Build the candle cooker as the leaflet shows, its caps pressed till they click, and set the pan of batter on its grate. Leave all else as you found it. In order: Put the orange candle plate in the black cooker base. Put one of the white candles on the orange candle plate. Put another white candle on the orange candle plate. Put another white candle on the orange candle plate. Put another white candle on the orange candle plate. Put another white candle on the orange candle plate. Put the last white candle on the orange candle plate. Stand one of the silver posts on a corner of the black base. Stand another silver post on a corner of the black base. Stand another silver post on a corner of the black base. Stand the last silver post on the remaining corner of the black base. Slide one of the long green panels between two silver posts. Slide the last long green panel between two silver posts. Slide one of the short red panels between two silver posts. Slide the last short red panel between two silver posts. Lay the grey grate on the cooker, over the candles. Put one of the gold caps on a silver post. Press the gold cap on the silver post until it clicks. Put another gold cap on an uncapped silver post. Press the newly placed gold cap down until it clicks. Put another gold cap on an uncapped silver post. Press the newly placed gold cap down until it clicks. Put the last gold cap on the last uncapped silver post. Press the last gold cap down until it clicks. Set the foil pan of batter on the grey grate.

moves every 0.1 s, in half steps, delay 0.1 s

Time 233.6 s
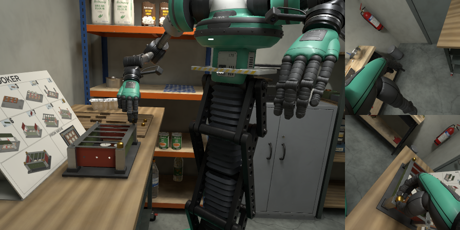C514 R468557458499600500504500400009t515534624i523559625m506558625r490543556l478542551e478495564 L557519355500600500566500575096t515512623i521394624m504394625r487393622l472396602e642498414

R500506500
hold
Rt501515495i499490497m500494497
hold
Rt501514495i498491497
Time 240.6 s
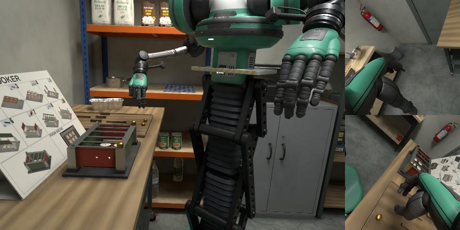C514 R470555513500600500502500400028t515525624i524568626m507568625r490540566l479539559e535487578 L557518355500600500566500575096t515512623i521394624m504394625r487393622l472396602e642498414

R500566534
R498556516
R499534506
R500514502
hold
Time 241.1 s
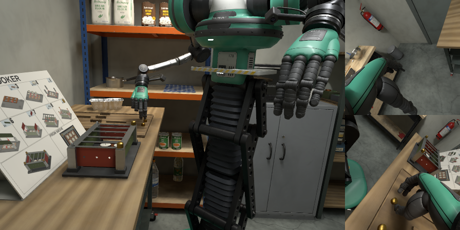C514 R470569519500600501503501400028t515525624i524568626m507568625r490540566l479539559e536491575 L557519355500600500566500575096t515512623i521394624m504394625r487393622l472396602e642498414

hold
hold
hold
R497514496
R497530494500498502500
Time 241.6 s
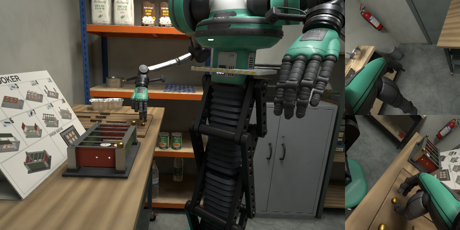C514 R470570519500600501503501400028t515525624i524568626m507568625r490540566l479539559e535492575 L557519355500600500566500575096t515512623i521394624m504394625r487393622l472396602e642498414

R497534494
R498530498
R500518500
R500506500
hold
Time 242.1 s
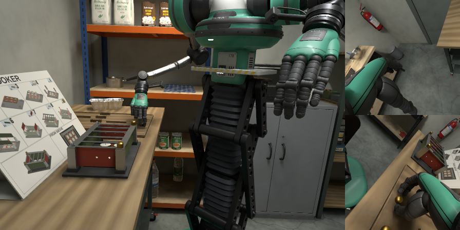C514 R469576518499600501504501400028t515525624i524568626m507568625r490540566l479539559e534494573 L557519355500600500566500575096t515512623i521394624m504394625r487393622l472396602e642498414

Rt500503500i500496500m500498500
Rt500505500i500494500m500495500
Rt500505500i500494500
Rt500505500i500493500m500495500
Rt500504500i500493500m500495500
Rt500505500i500493499m500495500
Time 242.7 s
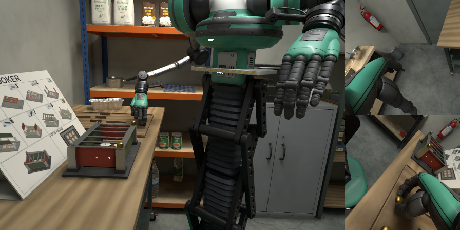C514 R469576518499600501504501400015t515531625i524560626m507562625r490540566l479539559e534494573 L557519355500600500566500575096t515512623i521394624m504394625r487393622l472396602e642498414

Rt500500499i499498499m500495500
Rt500500499m500495500
Rm500495500
Rt501507499i499496499m500500499
Rt502514497i499493498m499498498r500500497l500500498
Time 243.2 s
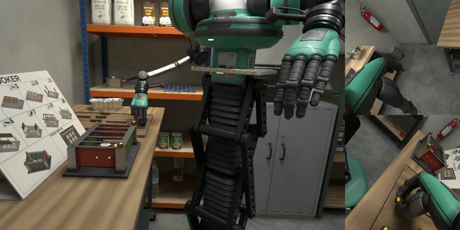C514 R469576518499600501504501400013t514530624i524558625m507556626r490540566l479539559e534494573 L557519355500600500566500575096t515512623i521394624m504394625r487393622l472396602e642498414

Rt502516496i499493498m499497498l501500497
Rt501513497m500495498r500500497
Ri498492498r500500497l501501497
Ri498491497r500500497
Rt502512496r500500497l500500498
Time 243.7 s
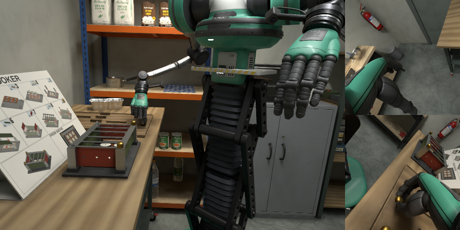C514 R469576518499600501504501400010t514533625i524558626m507557625r490540562l479540556e534494573 L557519355500600500566500575096t515512623i521394624m504394625r487393622l472396602e642498414

Rt502513496r500500497l500500498
R500496500l500500498
R500478500t502514496r500501497l500501498
R498454498l500501498
R492432487m499495497
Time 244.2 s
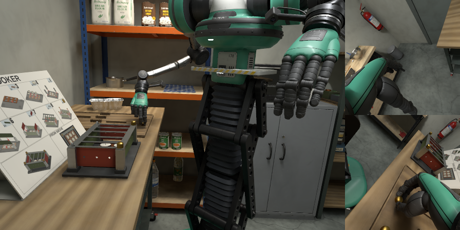C514 R469573518499600501504501400010t514533624i524558626m507557625r490541558l479540552e535493575 L557519355500600500566500575096t515512623i521394624m504394625r487393622l472396602e642498414

R484420472t502515495r500501499l500501499e500502498
R472424450i498491496e486530482
R461438432t502517494i498490496m500494497r499502499e458540482
R452456419i498489496e429544485
R449470415500500500500
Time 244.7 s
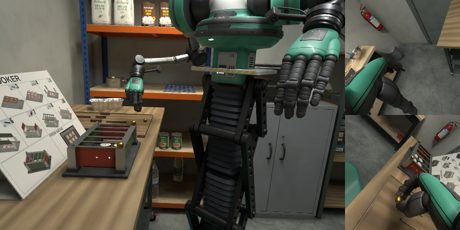C514 R462555506499600501503501400009t514533624i524558626m506557624r490542556l478542551e526499572 L557519355500600500566500575096t515512623i521394624m504394625r487393622l472396602e642498414

R452484421
R460492434e430522483
R472496450e445512487
R477496461
R474498456
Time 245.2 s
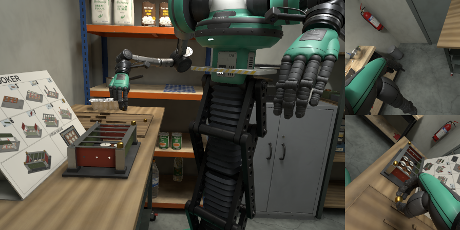C514 R452552488499600501503501400009t514533624i525558626m506557624r490543556l478542551e508505567 L557519355500600500566500575096t515512623i521394624m504394625r487393622l472396602e642498414

R467500443
R457500426
R449498415500502502500
R449498413
R454500419e444518432
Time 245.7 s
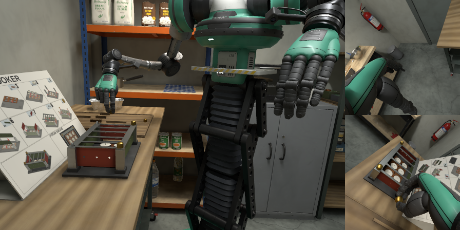C514 R441552469499600501503501400009t513533624i525558626m506557624r490543556l478542551e490511553 L557519355500600500566500575096t515512623i521394624m504394625r487393622l472396602e642498414

R465506441498500502500t504517494
R481512463
R492510483
hold
hold
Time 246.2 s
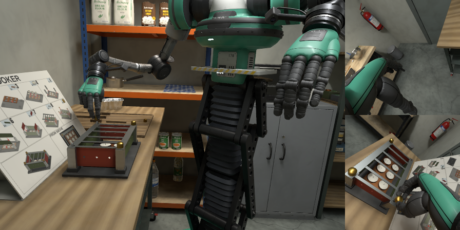C514 R435554458498600501503501400009t514533624i525558626m506557624r490543556l478542551e485513545 L557519355500600500566500575096t515512623i521394624m504394625r487393622l472396602e642498414

hold
hold
hold
R500502500
R502506500
R504510501
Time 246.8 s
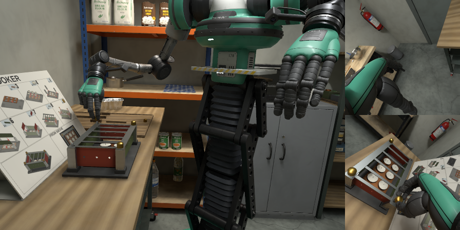C514 R435555458498600500503500400009t514533624i525558626m507557624r490543556l478542551e485513545 L557519355500600500566500575096t515512623i521394624m504394625r487393622l472396602e642498414

R502510500
R500510500
R500510500
R500508500
hold
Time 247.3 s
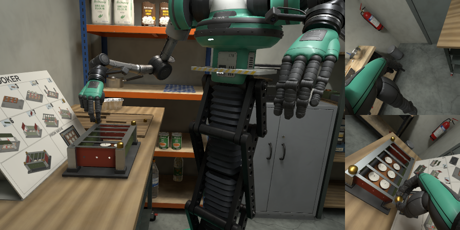C514 R435558458498600500503500400009t514533624i525558626m506557624r490543556l478542551e486513545 L557519355500600500566500575096t515512623i521394624m504394625r487393622l472396602e642498414

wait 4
R502498500
hold
hold
hold
Rt503513496i498491496m499495498
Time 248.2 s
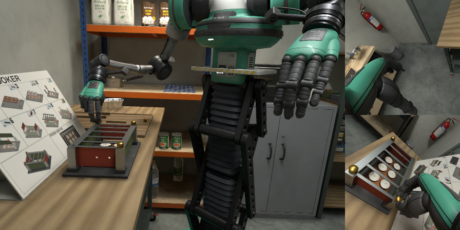C514 R435557458498600500503500400009t514533624i525558626m506557624r490543556l478542551e486513545 L557519355500600500566500575096t515512623i521394624m504394625r487393622l472396602e642498414

Rt501505499i499496499m500498500
Rt500499500i500501500m500501500
Rt500499500i500501500
Rt500499500i500502500m500502500
Rt500498500i500502500m500503500
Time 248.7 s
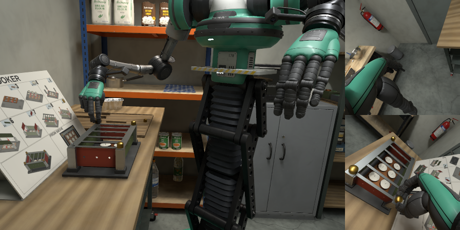C514 R435557458498600500503500400013t514531624i525560626m506558625r490543556l478542551e486513545 L557519355500600500566500575096t515512623i521394624m504394625r487393622l472396602e642498414

Rt501495500i500506500m500506500r500500501l500500501
Rt501493500i499509500m500508500r500500503l500499504
Rt501496500i499507500r500499503l500499503
Rm500504501r500498506l501498505
Rr500499504l500500503
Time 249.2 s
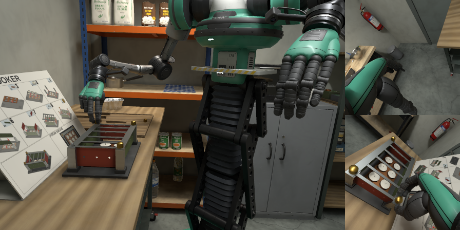C514 R435557458498600500503500400028t515525624i524569626m506567625r490541560l478540555e486513545 L557519355500600500566500575096t515512623i521394624m504394625r487393622l472396602e642498414

Rm500501500r500500504l500500503
Rr500500502l500500502
Rr500500502
Rr500500502
Rl501500501
Rr500499501
R500498500r500499501
R500490500l500499501
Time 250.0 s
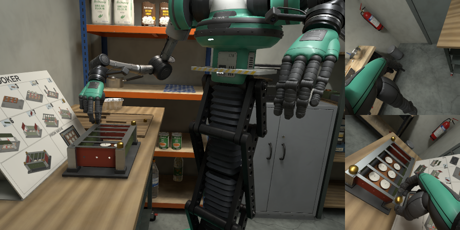C514 R435557458498600500503500400029t515525624i524569626m506568625r490540566l479540559e486513545 L557519355500600500566500575096t515512623i521394624m504394625r487393622l472396602e642498414

R500482498
R499480490
R497482479
R497488473500500498500
R497496473
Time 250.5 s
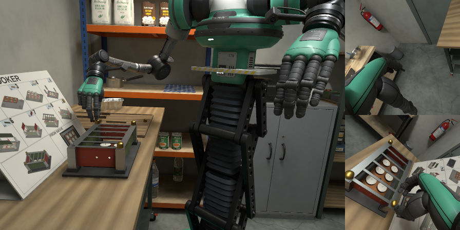C514 R435553454499600500503500400029t515525624i524569626m506568625r490540566l478539560e484513542 L557519355500600500566500575096t515512623i521394624m504394625r487393622l472396602e642498414

R499502480
R499506490
hold
R500502500
hold
